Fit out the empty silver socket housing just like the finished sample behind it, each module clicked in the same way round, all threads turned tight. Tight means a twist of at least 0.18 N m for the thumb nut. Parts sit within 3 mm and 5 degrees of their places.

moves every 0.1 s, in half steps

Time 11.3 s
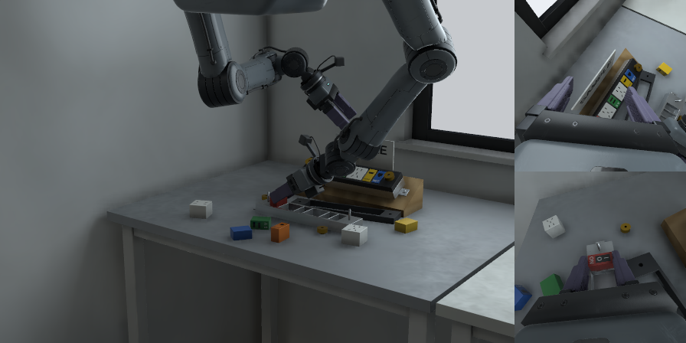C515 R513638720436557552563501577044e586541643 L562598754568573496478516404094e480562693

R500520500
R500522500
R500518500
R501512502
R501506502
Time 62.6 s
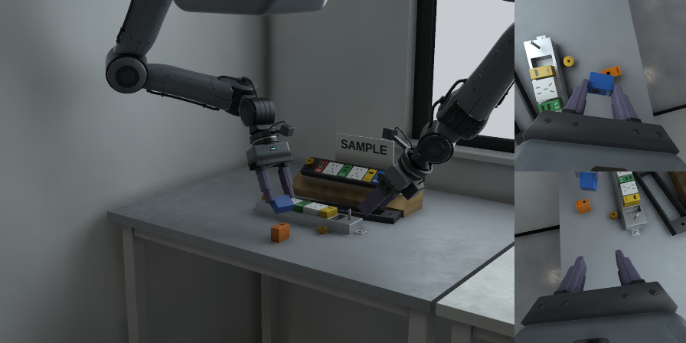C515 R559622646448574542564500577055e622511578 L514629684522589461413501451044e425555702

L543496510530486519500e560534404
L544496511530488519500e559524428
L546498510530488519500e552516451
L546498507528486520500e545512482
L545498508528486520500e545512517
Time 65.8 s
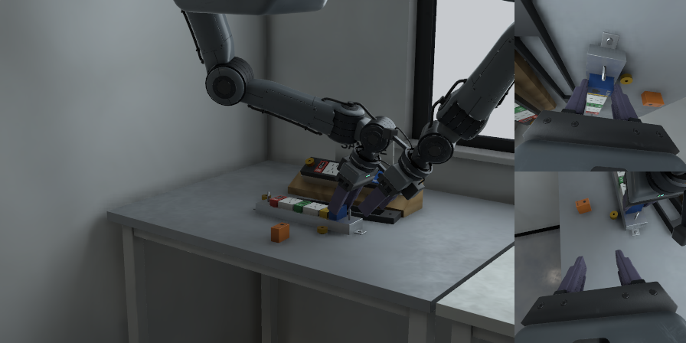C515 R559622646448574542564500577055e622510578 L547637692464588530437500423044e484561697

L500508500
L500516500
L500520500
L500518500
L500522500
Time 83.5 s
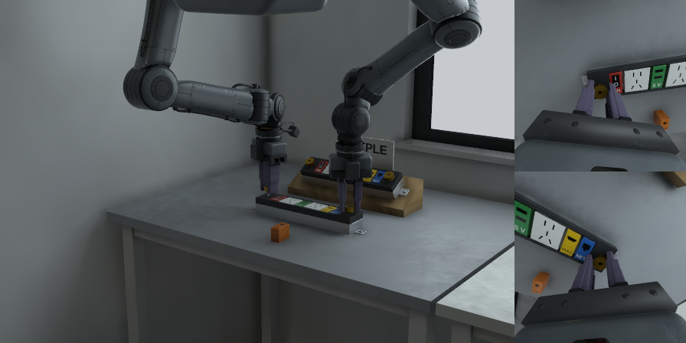C515 R553637687500600499600500501025e600524649 L507636725500600500551500414024e442559668

L497486499
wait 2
L500500500
hold
L500504500
L500508500
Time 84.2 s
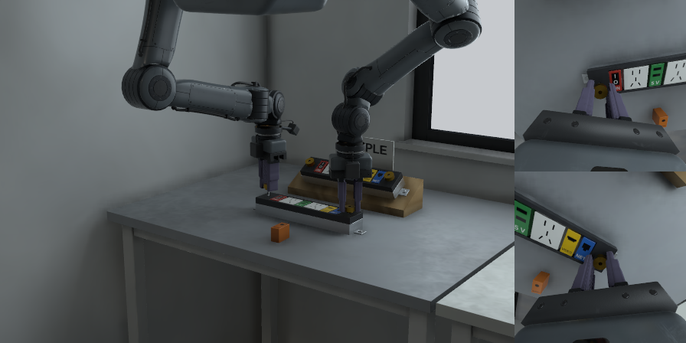C515 R553637687500600499600500501025e599524649 L506635725500600500551500414024e441559668

L499510503
L499512503
L500514500
L499514498
hold
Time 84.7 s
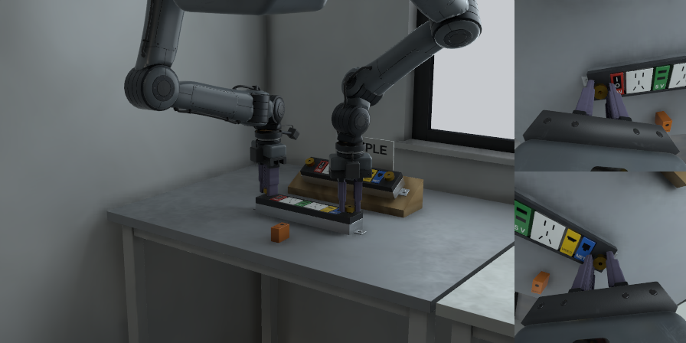C515 R553637687500600499600500501025e600524649 L506637726500600500551500414024e443559667

hold
L501504497
L499502498498500501510
L499500498
hold
hold
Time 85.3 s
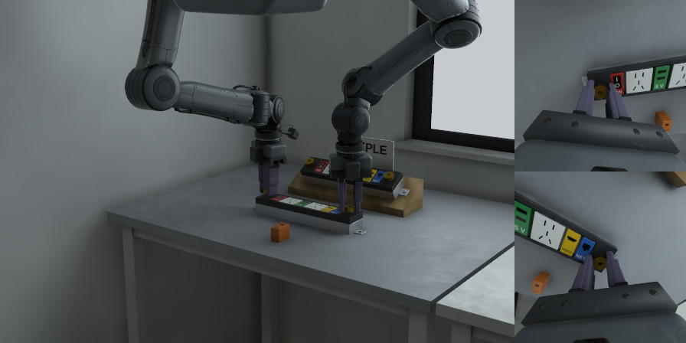C515 R553637687500600499600500501025e600524649 L506637726500600500551500414024e443559667

hold
L500500500
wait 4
L498498501500500500483
hold
L498500501
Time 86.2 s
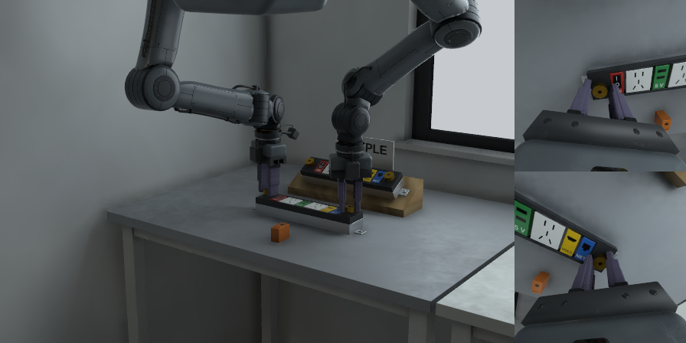C515 R553637687500600499600500501025e599524649 L506637725500600500551500414034e443559667

hold
hold
hold
hold
hold
R501502502500524500500 L500500500500546500490
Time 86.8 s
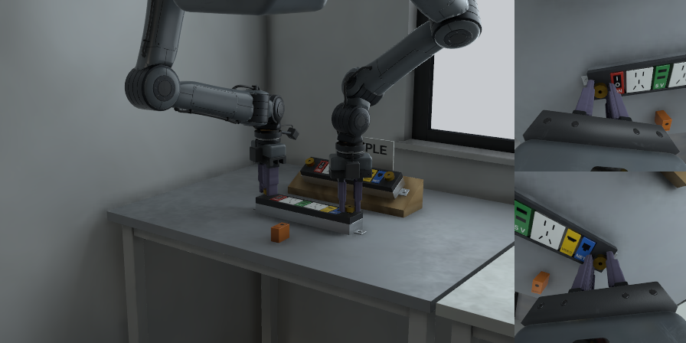C515 R553637687500600499600500499025e599524649 L506637725500600500547500412024e443559667

R501502502500548500500 L500500500500592500500
R501502502500564500500 L500500500500606500500
R501502502500574500500 L500500500500608500500
R498502501500580500500 L500500500500608500500e479500524
R498502501500580500500 L500500500500608500500
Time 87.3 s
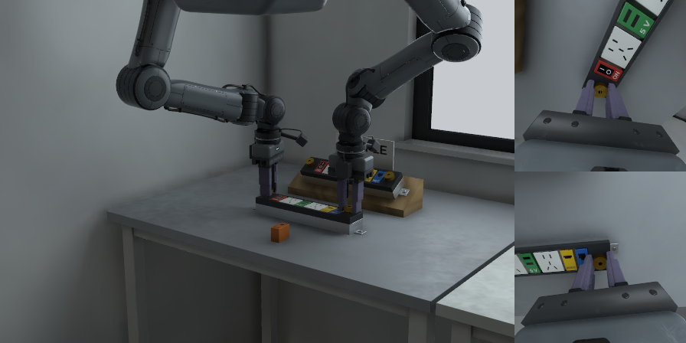C515 R553637687500600499579499438025e599530642 L506637725500600500450500414024e438559671

R498502501500580500500 L500500500500608500500
R498502501500580500500 L500500500500608500500
R499502503500580500500 L500500500500608500500
R499502503500580500500 L501500502500608500500
R498502504500580500500 L501500502500608500500e492502545
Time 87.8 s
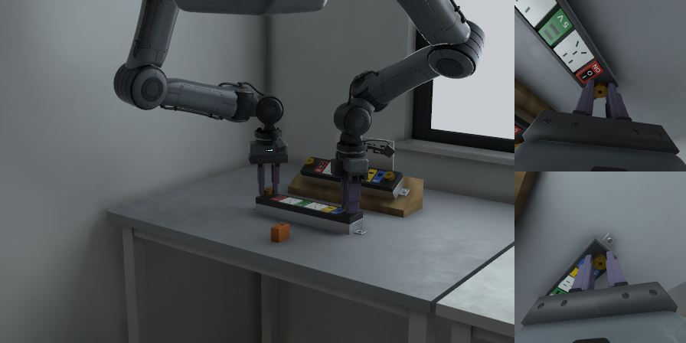C515 R554637687499600499516499401025e597537635 L506637725500600500400500500024e435560678

R498502504500580500500 L501500502500606500500
R498502504500580500500e487520482 L501500502500606500500
R498502504500580500500 L501500502500608500500
R498502504500580500500 L501500502500608500500
R499502505500580500500 L501500502500608500500e486488590
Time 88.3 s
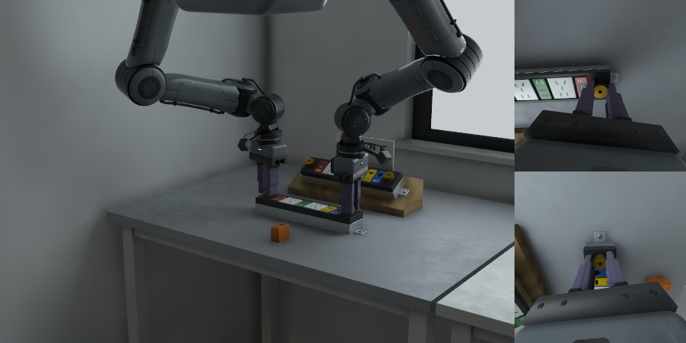C515 R553637686500600500444499417025e594543629 L506637725500600500448500585024e433559694

R499502505502580499500 L501500502500608500500
R499502505503580501500 L501502502500608500500
R499502505503580501500 L503502501500608500500
R499502505501580502500 L503502501500608500500
R499502505501580502500 L502502499499608498500
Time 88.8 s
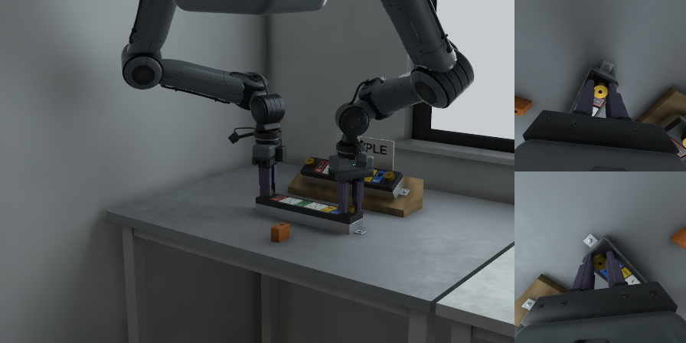C515 R553637686500600500403500477025e588549622 L506637725500600500548500588024e431553718

R500500507502580499500 L502502499499606498500
R500500507502580499500e476518484 L502502499500606500500
R500500507503580501500 L502502499500608500500
R501500506503580501500 L502502499500608500500
R501500506503580501500 L500502500500608500500e512480537
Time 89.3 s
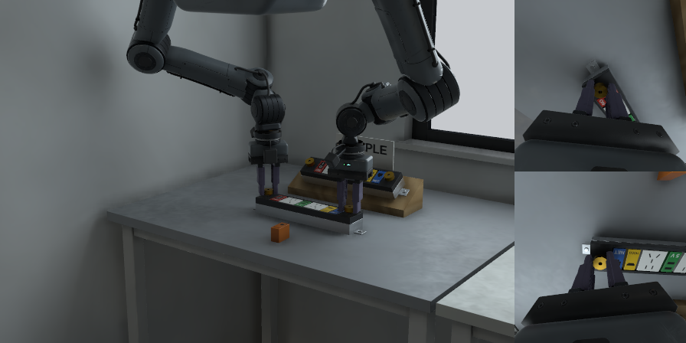C515 R553637686500600500413500549025e581555617 L506637725500600500600500505024e433546734

R501500506502580499500 L500502500500608500500
R501500506502580499500 L500502500500608500500
R501498506503580501500 L500502500500608500500
R503498505502580499500e464516482 L500502500500608500500
R503498505502580499500 L500502500500608500500
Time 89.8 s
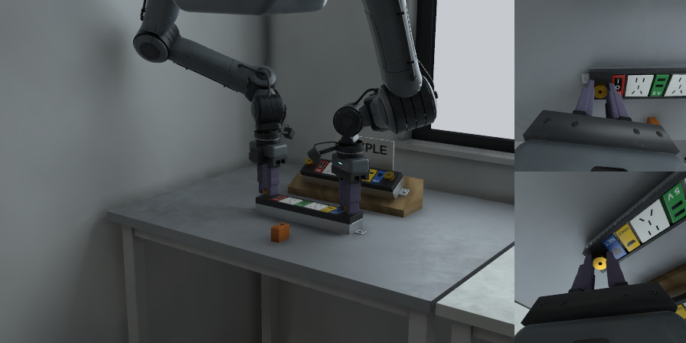C515 R553637687500600500469500595025e570560611 L506637725500600500555500417024e437540743

R503498505502578499500 L500502500500608500500
R501498506502580499500e445514470 L500502500500608500500
R503498505502578499500e442512465 L498502501500608500500
R502498503503568501500 L498502501500608500500
R502498503501554502510e466506478 L498502501501598502511
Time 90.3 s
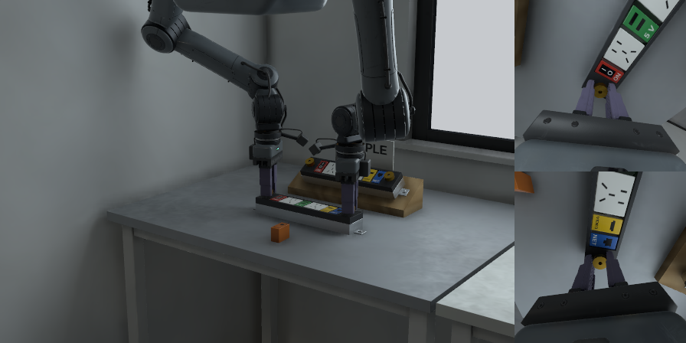C515 R553637687501600500537500593025e557563603 L506637725500600500457500410024e442535750

R502498503500532500500 L498502501501562502500
R502498503502512499500 L498502501500524500500
hold
R500498504500494500500 L504500502500494500500
R501500502500468500500 L505498501500470500500
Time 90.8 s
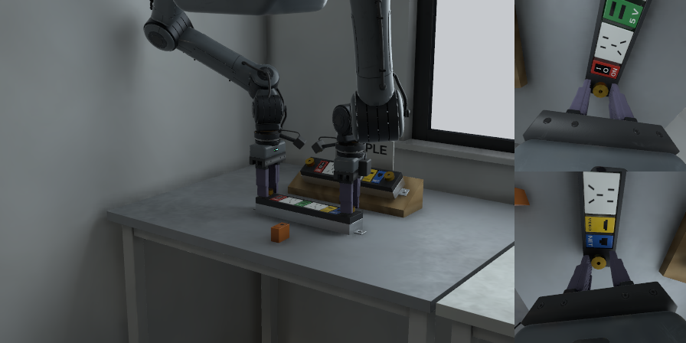C515 R553637687501600500542500591035e554564602 L506638726500600500445500417035e443534752

R499500498500436500500 L502500499500444500500
R499500498500412500500 L501500497500422500500
R500500500500400500500 L500500500500410500500
R501500502500394500500e547490528 L500500500500406500500e480518475
R500502500498394501500 L502500499500404500500
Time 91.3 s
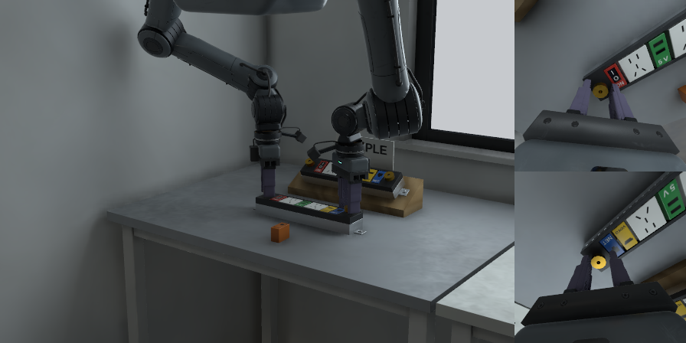C515 R553637687501600501456499590035e562562606 L506638725500600499520499402035e439538747

R502502499498394501500 L500500500500404500500
R500500500498394501500 L501500502502404499500
R500500500500394500500e562476533 L501500502501404502500
R499500498500394500500 L500500500500404500500
R502500499498394501500 L502500499500404500500
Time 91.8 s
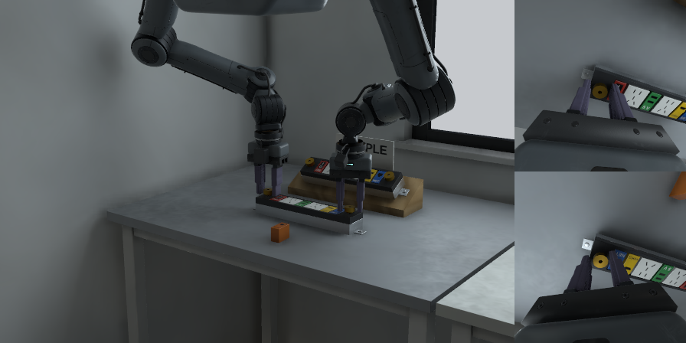C515 R554637687500600501400500509035e578557615 L506638725500600500590500457035e435542740

R498500501498394501500 L499502498500404500500
R498500501500394500500 L500502500500406500500
R500500500498394501500 L500500500500406500500e488522460
R500500500498392501500 L500500500501404502500
R500500500500392500500 L500500500500404500500
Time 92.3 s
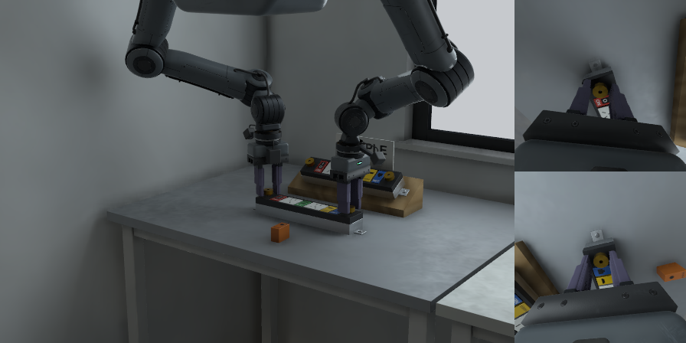C515 R553637687500600500441500420035e589549623 L506638725500600500589500545035e432548730

R500500500500394500500 L500500500500404500500
R500500500498394501500 L500500500500404500500
R500498500501394502500 L500500500500404500500
R500498500501396502500 L500500500500408500500e496522438
R499500498500408500500 L499500498501420502500
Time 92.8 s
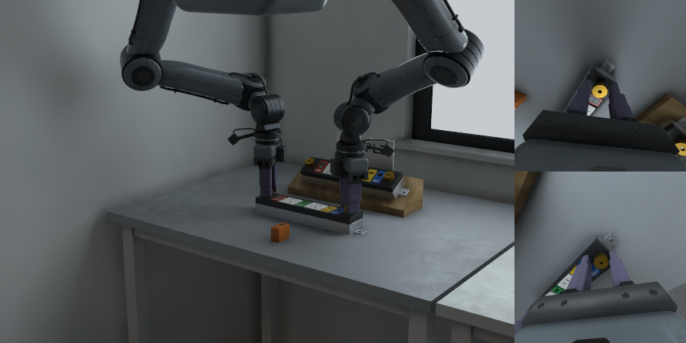C515 R553637687500600500535500406035e595541631 L506638725500600500521500598035e430554716

R500500500500426500483 L499502498501434502482
R500500500500456500500 L501500502500462500500
R499500503500484500500 L501500502500486500500
hold
R500500500500500500500
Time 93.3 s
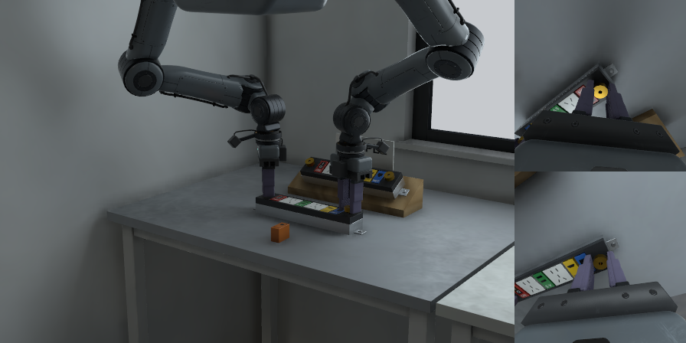C515 R553637687500600499560500420025e597538634 L506638725500600500496500600025e431556709

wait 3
L500500500500500500490
R498500501500500500490
hold
hold
R499500503500544500500 L500500500500530500500
R499500503500590500500e489522478 L500500500500562500500
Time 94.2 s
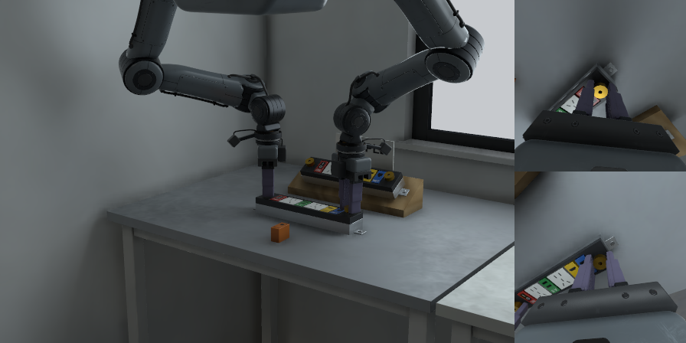C515 R553637687500600499540499408025e596539633 L506638725500600500512500599025e431556711

R498500504500606500500 L500500500500584500500
R498500504500606500500 L500500500500594500500
R498500504500606500500 L500500500500600500500
R498500504500606500500 L500500500500600500500
R498500504501608502500 L500500500499600498500
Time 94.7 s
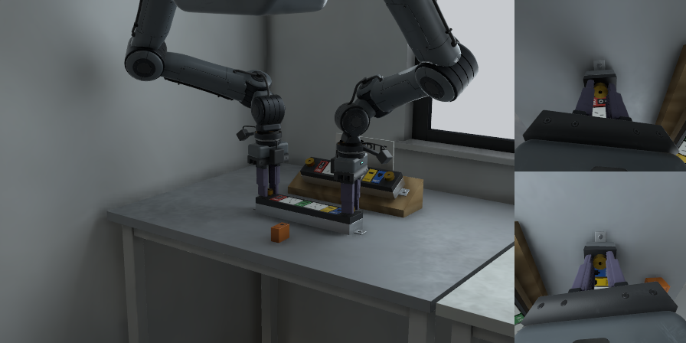C515 R553637686500600499445499417025e591547625 L506638725500600500586500551025e432549727

R499500505503606501500 L500500500499600498500
R499500505502606499500 L500500500500602500500
R499500505500608500500 L500500500500602500500
R500500507503608501500 L500500500500600500500
R500500507503606501500 L500500500500600500500
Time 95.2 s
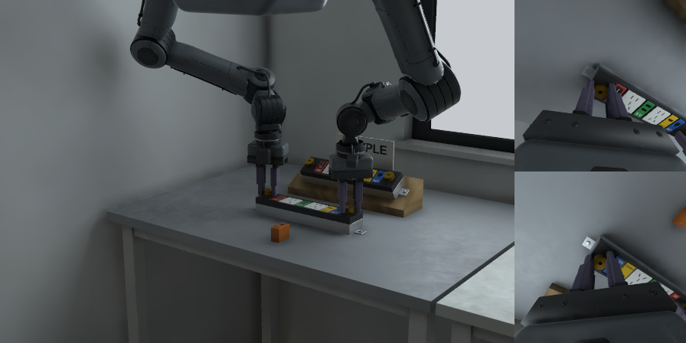C515 R553637686500600500400500501025e581555617 L506638725500600500591500459025e435543739

R500500507503606501500 L500500500500602500500
R500500507502608499500e453522472 L500500500500602500500
R500500504502608499500 L500500500500600500500
R500500504503606501500 L500500500500600500500
R500500504503606501500 L500500500500602500500
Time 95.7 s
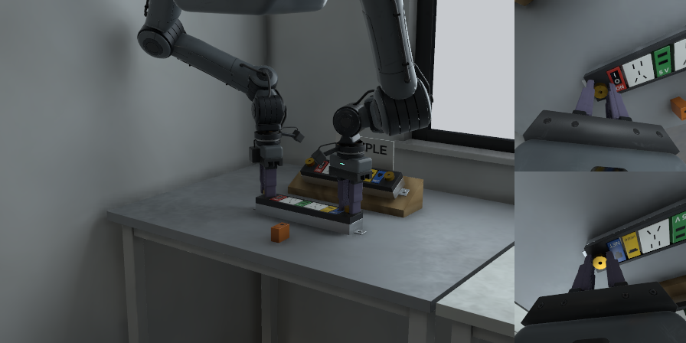C515 R553637687500600500447500585024e567561609 L506638725500600500518500402025e439538747

R500500504500608500500 L500500500500602500500e512488516
R500500504500608500500 L500500500500600500500
R500500504503606501500 L500500500500600500500
R500500504503606501500e472504480 L500500500500602500500
R500500504502606499500 L500500500500600500500
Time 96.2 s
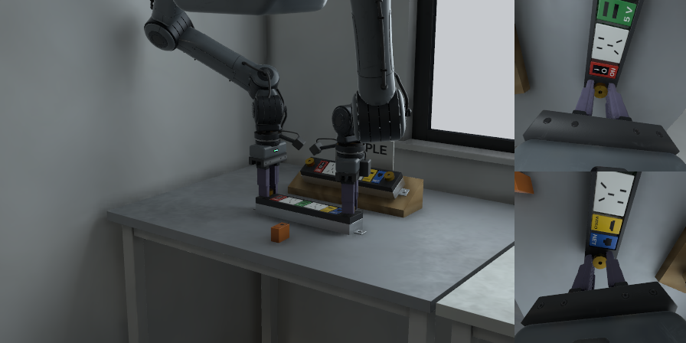C515 R553637687501600499543500590024e555564602 L506638725500600500429500429025e443534752

R500500504502606499500e461504477 L500500500500586500500
R500500504503598501511 L500500500500570500510
R500500504503562501500 L500500500500542500500
R500500504503524501500 L500500500500516500500
hold
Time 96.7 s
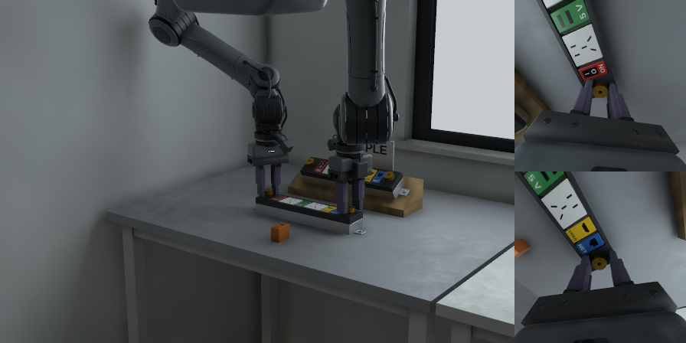C515 R553637687501600500585499552035e548564599 L506638725500600500406500466034e446531755

R499502498500496500500 L500500500500494500500
R501500497500468500500 L500500500500470500500
R502500499500438500500 L501500502500444500500
R500500500500414500500 L501500502500424500500
R500500500500400500500 L501500502500410500500
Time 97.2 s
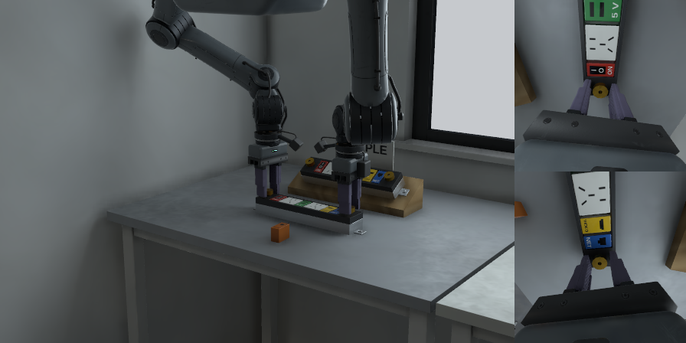C515 R553637687501600500548499588035e550564599 L506638725500600500431500427035e444533753

R501500502500394500500 L500500500500406500500
R500500500498392501500 L500500500500404500500
R500500500498394501500 L500500500500404500500
R500500500500394500500 L500500500500404500500
R500500500500394500500 L499500498500406500500
